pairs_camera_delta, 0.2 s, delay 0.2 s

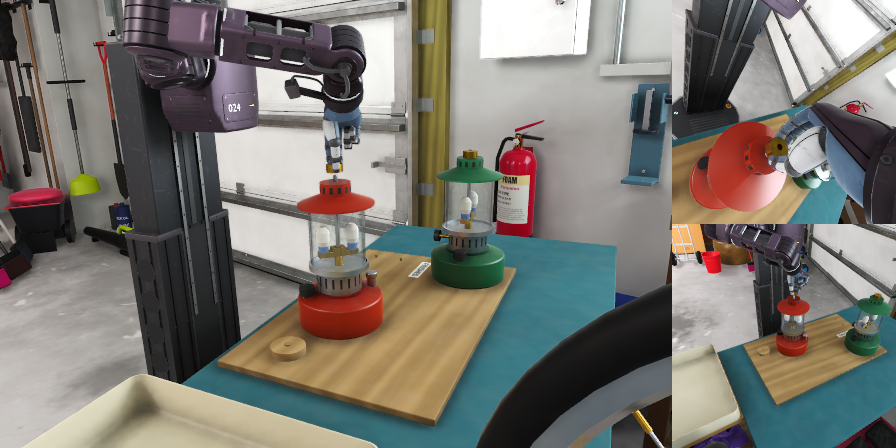R -1 -103 909, 4 96 27, -6 -27 96, 19, tips 13 23 104, 19 55 106, 5 53 105, -9 36 47, -18 35 42. Base. Camera 1281, -4 -96 -28

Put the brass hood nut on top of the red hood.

position x=+0 y=+10 z=+3 grip=-15 thumb thumb_x=+2 thumb_y=+18 thumb_z=-6 index index_x=-1 index_y=-11 index_z=-3 middle middle_x=+0 middle_y=-7 middle_z=-3 ring ring_x=+0 ring_y=+0 ring_z=+0 little little_x=+1 little_y=-1 little_z=+1 | base forward=+0 left=+0 turn_left=+0.0
